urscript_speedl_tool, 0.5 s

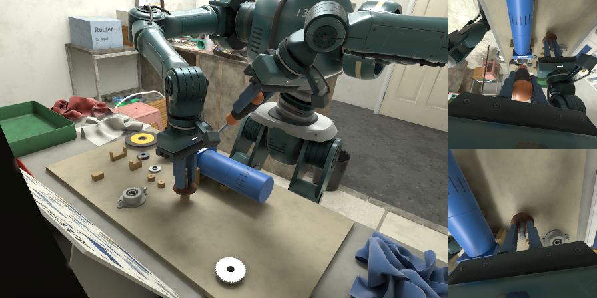R -57 370 542, 0 100 0, -62 0 -79, 20. L 59 209 580, -48 79 38, -76 -16 -63, 29. Base. Camera 438, 3 47 88, 100 -7 0

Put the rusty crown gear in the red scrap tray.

speedl(in_tool([0.001, 0.000, 0.001, -0.01, 0.06, 0.00]), a=5) # right
rq_move(161) # right
speedl(in_tool([0.000, 0.000, 0.000, 0.00, 0.00, 0.00]), a=5) # left
rq_move(255) # left
set_base([0.000, 0.000, 0.000])
